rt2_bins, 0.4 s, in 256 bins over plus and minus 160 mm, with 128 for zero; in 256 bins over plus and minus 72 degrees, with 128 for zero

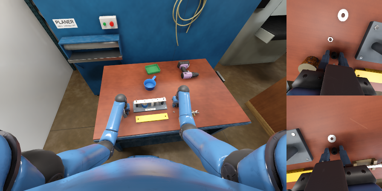R 571 -293 16, 0 0 -100, 11 -99 0, 34. L 496 153 15, 0 0 -100, 11 -99 0, 32. Base. Head 0 55. Camera 102 0 845, 57 0 -82, 0 -100 0

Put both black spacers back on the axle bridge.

0 128 128 128 128 128 128 255 128 128 128 128 128 128 255 128 128 128 128 128
